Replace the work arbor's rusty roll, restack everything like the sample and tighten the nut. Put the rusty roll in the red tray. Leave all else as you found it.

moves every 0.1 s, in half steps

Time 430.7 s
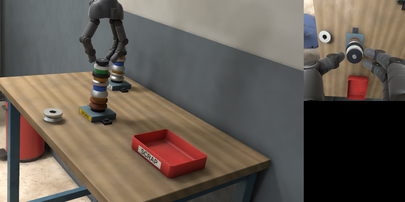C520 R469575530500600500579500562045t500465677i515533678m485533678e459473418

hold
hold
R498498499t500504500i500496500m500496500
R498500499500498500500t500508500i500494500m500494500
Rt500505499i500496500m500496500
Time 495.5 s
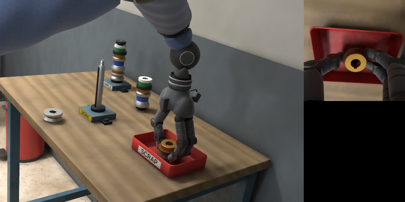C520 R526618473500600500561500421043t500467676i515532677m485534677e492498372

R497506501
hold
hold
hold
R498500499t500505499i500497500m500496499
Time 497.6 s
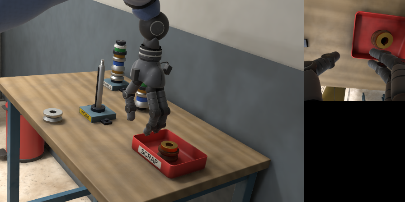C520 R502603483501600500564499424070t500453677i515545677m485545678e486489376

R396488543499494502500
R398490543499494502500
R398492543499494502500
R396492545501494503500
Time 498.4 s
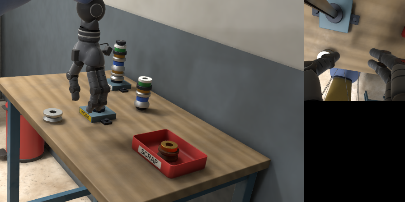C520 R459601502501600500571499429070t500453677i515545677m485545678e479484395

R398500543501494503500
R406500540
R413500536500496500500
R437500526500496500500
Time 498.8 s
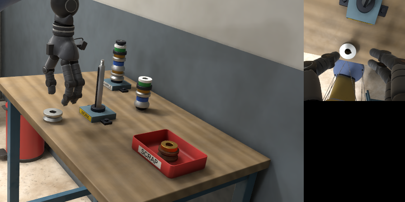C520 R443601509501600500573499431070t500453677i515545677m485545678e474483407

R459500518
hold
R495498503
hold
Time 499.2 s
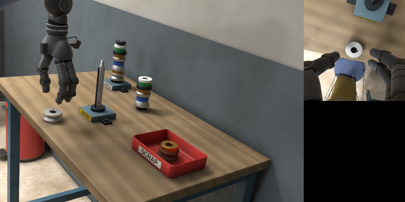C520 R438602511500600500573500432070t500453677i515545677m485545678e472484411

hold
R496510501
R494524500
R494544500
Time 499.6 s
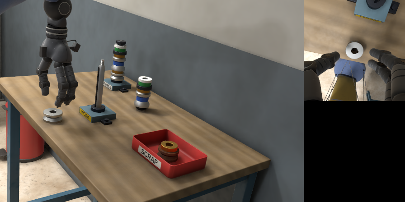C520 R437605511500600500573500432070t500453677i515545677m485545678e473485411

R494556500500498500500e515530517
R496558499e515532517
R496548499e514530515
R496536499e513524511
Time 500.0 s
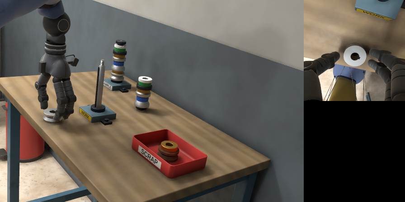C520 R437617511500600500574500433070t500453677i515545677m485545678e476491415

R497524501
R499510502
R498504499
hold
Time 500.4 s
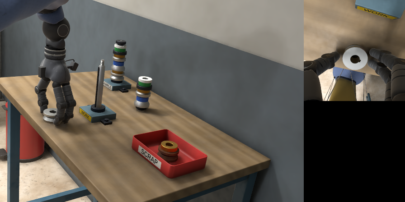C520 R437619511500600500574500433070t500453677i515545677m485545678e477493416

hold
Rt500504500i500496501m500496500
Rt500512500i500488501m500488500
Rt500512500m500488500
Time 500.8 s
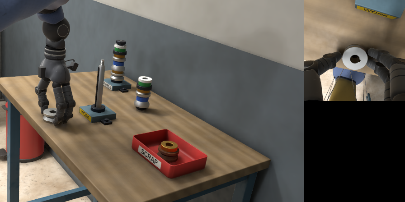C520 R437619511500600500574500433056t500460677i515539678m485539678e477493416

Rt500511500i500488500m500489500
Rt500503499i500497499m500497499
Rt500506498i500496498m500496498
Rt500511497i500493498m500493498
Rt500512497
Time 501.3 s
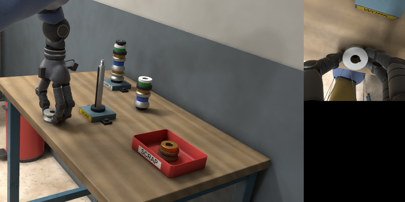C520 R437620511500600500574500433044t500466676i515533678m485532677e477493416

R497496501t500513497i500491498m500491498
Ri500490498
hold
Rm500491498
hold
R498494499
R498486499
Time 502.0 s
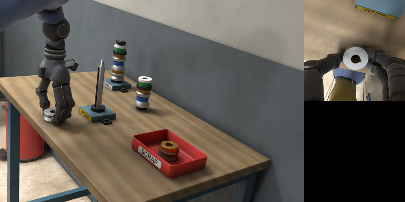C520 R437619511500600500574500433043t500467676i515533678m485532677e477493416

R497474501500502500500
R500452506500506500500
R505432510500512500500
R512420521500524500500
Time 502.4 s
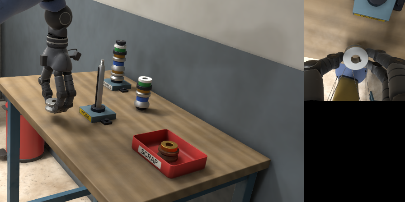C520 R438609512500600500569500428043t500467676i515533678m485532677e475489414

R520418529500538500500
R529412541500550500500
R532406546500558500500e457456510
R534404546500560500500e443444514
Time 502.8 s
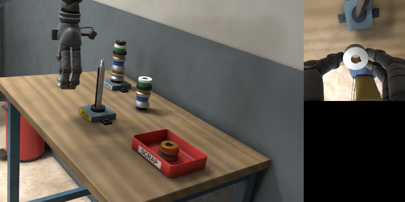C520 R445591521499600500538500407043t500467676i515533678m485532677e470482414

R534402544501562498500e437440514
R539404542501564498500e440448519
R544410541501566498500e439454521
R550422535500566500500e447466521
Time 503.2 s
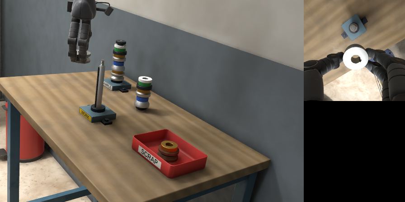C520 R454572529499600500491500400043t500467676i515533678m485532677e457471417

R551436524500562500500e457474518
R551458510501556498500e472482510
R549476499501548498500e492496504
R544494493501540498500e514512502
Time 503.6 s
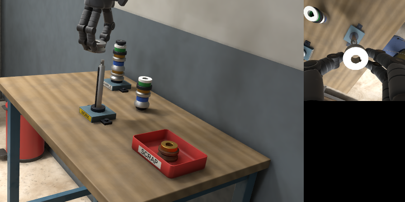C520 R465565531499600500453500411043t500467676i515533678m485532677e451467418

R538504493501534498500e522518503
R522516496501522498500e522520505
R509524499500510500500e519520506
R498526499
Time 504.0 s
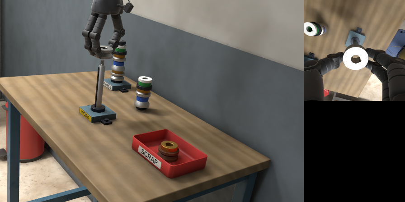C520 R470570530499600500441500419043t500467676i515533678m485532677e455470418

R496524499
R496520501499500497500
R497516501
R497508501
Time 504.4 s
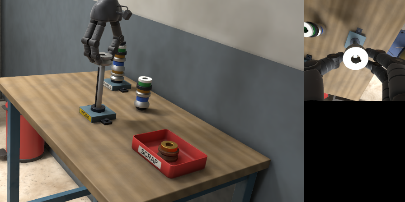C520 R469575530500600500441500419043t500467676i515533678m485532677e457472419

hold
hold
hold
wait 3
R498498499
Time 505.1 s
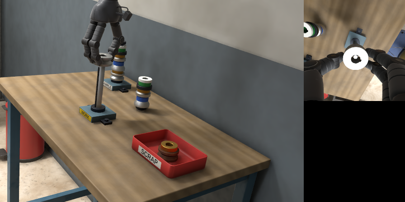C520 R470575530500600500441500419043t500467676i515533678m485532677e458473418

R498502499
R498506499
R496506501
R496506501
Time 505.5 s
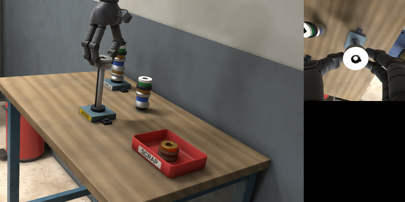C520 R470577530500600500441500419043t500467676i515533678m485532677e459474418

R497506501
R498506499
R498504499
R498500499
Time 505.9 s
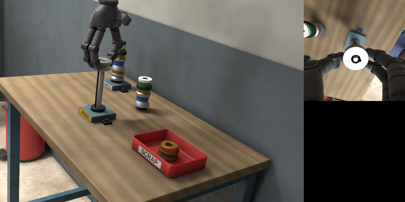C520 R469579530500600500441500419043t500467676i515533678m485532677e460475419

R498498499500500500500
hold
hold
R498500499
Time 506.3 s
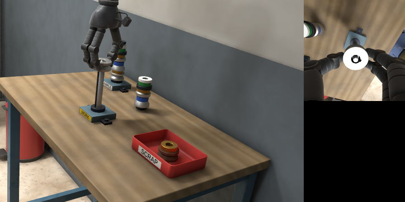C520 R469579530500600500441500419043t500467676i515533678m485532677e460475419

R498510499t500510498i500491498m500493499
R498524499t500509498m500494499
R500534500t500508498i500492498
R501536498501500503500
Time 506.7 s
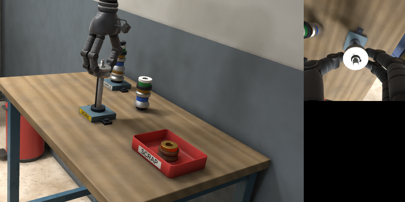C520 R469585530500600500441500419044t500466676i515533678m485532678e462477419

R499532497505500506500t500508498m500495499
R501530498508500509500t500507498
R501532496510500514500i500493498
R503534497514500517500
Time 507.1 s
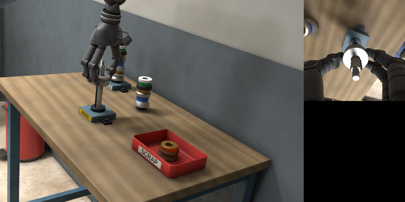C520 R469592530492600506441500419044t500466676i515533677m485532678e471484415

R504540495516500522500i500493499
R503542497516500522500i500494499e571566449
R503538497516500522500i500494500e562564450
R503532497514500517500
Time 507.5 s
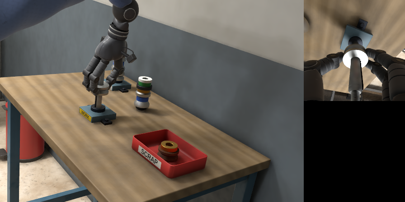C520 R470600530478596515441499419045t500466676i515533676m485533679e483495406

R501534498512500514500
R501536498509500511500
R501540498
R500534500505500504500
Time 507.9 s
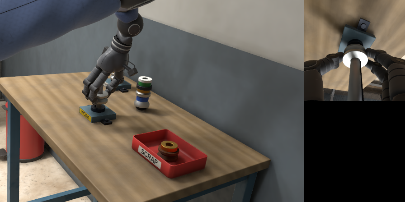C520 R470607530472594519441499419046t500465676i515534677m485534679e489504402

R500526500
R501518498
R501514498
R500508500
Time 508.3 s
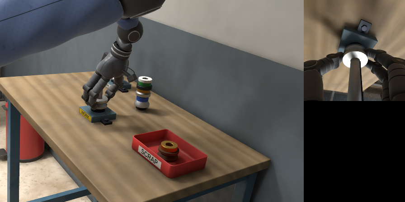C520 R470611530472594520441500419046t500465676i515534677m485534679e491507401

hold
hold
R500502500t500506499i500495500m500495498
R500500500t500502500i500498500m500498500
Rt500499500i500501500m500501500
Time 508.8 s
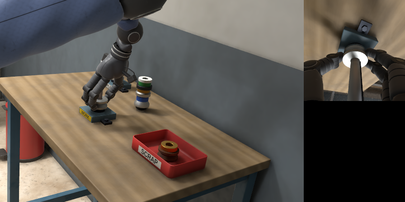C520 R470611530472594521441500419048t500465676i515536678m485534679e492508401

R501496498t500498500i500502500m500503500
Rt500497500i500503500m500503500
R500492500t500496500i500504500m500504500
R503486497t500489500i500509500m500511499
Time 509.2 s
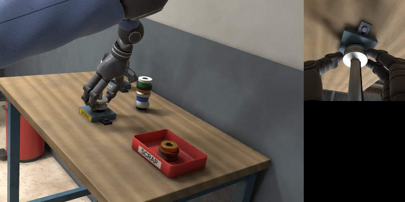C520 R470610529471593521441500419056t500461676i515539678m485539679e492508400

R509476492t500491500i500507500m500512498
R517462486498500499500t500494500m500507499
R525450481497500497500m500501500
R531444474496496492500
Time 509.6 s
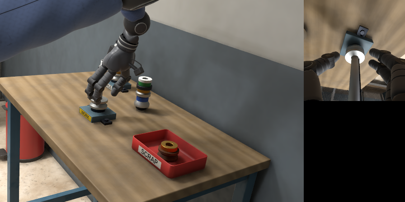C520 R475602526473594520441500419070t500453676i515545678m485547678e490503397

R538446466493490489500m500498500e470442495
R549458452493476489500e464440501
R558474441493462489500
R567492429493450487500
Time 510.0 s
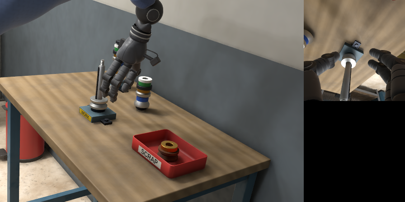C520 R487595515477597511459500409070t500453676i515545678m485546678e484491395

R570496424494444486500
R571498422495440484500
R571500422497440484500e472462495
R569500421498440485500e498488480
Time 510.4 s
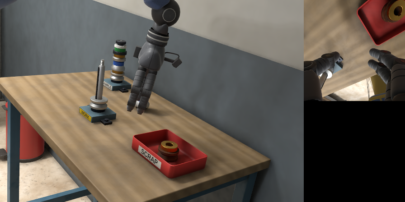C520 R502596498485599501501501400070t500453676i515545678m485546678e477481393

R571502420498440485500e515506467
R572502418500440485500e521512452
R569502421502442486500e515504446
R560500429504448487500e519510441
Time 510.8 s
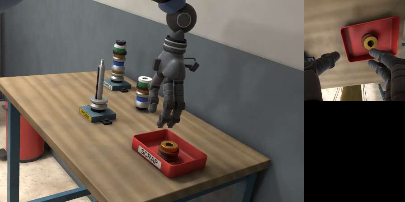C520 R518596481494600499543501410070t500453676i515545678m485546678e480482382

R550500440504456489500e517512447
R537502457502468492500e511510464
R522498476502480494500
R507498490
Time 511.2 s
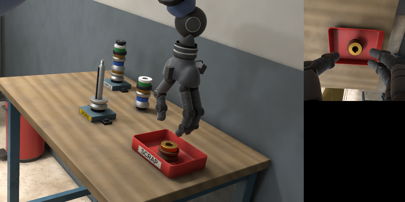C520 R526597473500600500561501421070t500453676i515545678m485546678e482483372

R499496497499498497500
hold
hold
R496510501t500504500i500496500m500496500
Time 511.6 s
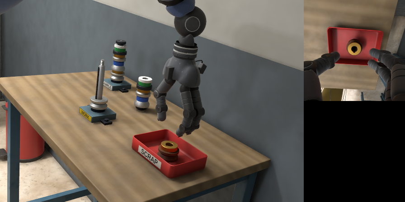C520 R526597473500600500561500421070t500453676i515545678m485546678e482482372

R496524501t500505500i500495500m500495500
R497544503m500495500e537550497
R497556503i500498500m500498500e544562495
R498556499t500506499i500496499m500496499
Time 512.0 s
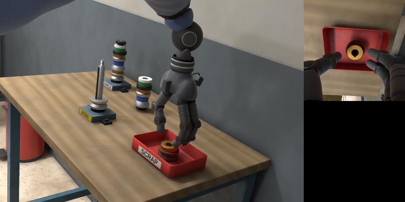C520 R525607473500600500561500421060t500458676i515541678m485541678e487490372

R498540499t500502500i500499500m500499500
R496524501t500499500
R495516503t500498501
R497508501
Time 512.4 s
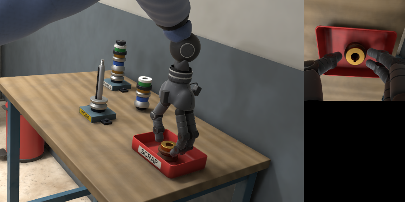C520 R525613473500600500561500421059t500459677i515540678m485540678e490494372

R497502501
hold
hold
Rt500509499i500492500m500492500
Rt500513499i500489500m500488500
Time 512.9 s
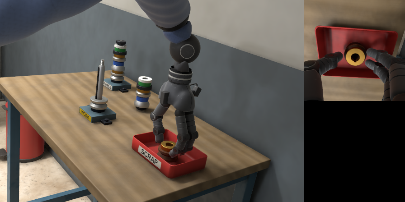C520 R525613473500600500561500421051t500463677i515536678m485537678e490494372

R498496499t500512500i500488500m500488500
Rt500501500i500501500m500500499
Rt500501499i500499499m500500499
Ri500500499m500501499
R497498501t500506499i500495500m500495500
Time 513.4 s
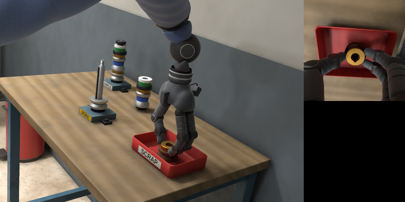C520 R525613473500600500561500421041t500469676i515532677m485531677e490494372

Ri500495500
hold
Rt500505499i500495499
Rt500506499i500494499m500495499
Rt500507499
Rt500508498i500493499m500494499
R497496501t500509497i500492498m500493498
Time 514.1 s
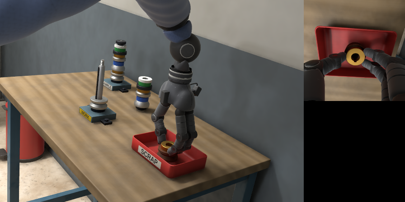C520 R525613473500600500561500421037t500471676i515531678m485530678e490494372

R497494501
R497488501t500510497i500490498m500492498
R497482501
R496470501t500511497m500491498
